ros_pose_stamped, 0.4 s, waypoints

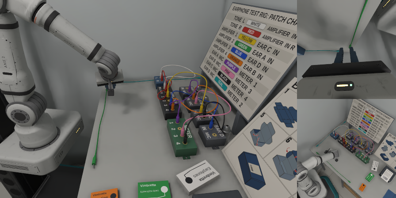R 341 202 872, -26 59 -77, -91 -42 -2, 20. Camera 640 -533 1281, -14 84 -53, 99 15 -1
pose: {position: {x: 0.3406, y: 0.2024, z: 0.8722}, orientation: {x: -0.793, y: 0.504, z: 0.283, w: 0.191}}
gripper: {position: 0.0200}

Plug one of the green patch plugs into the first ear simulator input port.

pose: {position: {x: 0.3022, y: 0.2315, z: 0.8649}, orientation: {x: -0.724, y: 0.555, z: 0.320, w: 0.255}}
